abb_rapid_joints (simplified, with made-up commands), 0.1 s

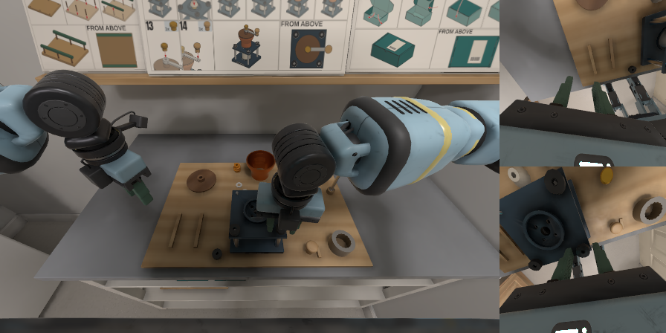R joints 122 27 -96 124 95 -84 -77, 355 -70 979, 0 0 -100, -12 -99 0, 37. L joints 122 56 -88 123 99 -95 -142, 406 243 1030, 0 0 -100, -49 -87 0, 37. Torso joints 439. Base. Head 0 46. Camera 177 0 1352, 70 0 -72, 0 -100 0
T_ROB_R: MoveAbsJ [121.7,27.0,-96.4,124.2,95.2,-83.7,-76.7], v10, fine, tool0;
T_ROB_R: g_MoveTo 37.3;
T_ROB_L: MoveAbsJ [121.7,56.5,-88.1,123.2,99.1,-95.1,-142.1], v10, fine, tool0;
T_ROB_L: g_MoveTo 37.2;
Set_torso [439.1];
Set_base [0.0,0.0,0.0];
Set_head [0.0,45.7];

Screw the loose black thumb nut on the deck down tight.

T_ROB_R: MoveAbsJ [121.3,27.0,-96.7,124.4,94.6,-83.4,-76.5], v40, fine, tool0;
T_ROB_R: g_MoveTo 3.0;
Set_base [0.0,-0.1,0.0];
Set_head [0.0,45.6];
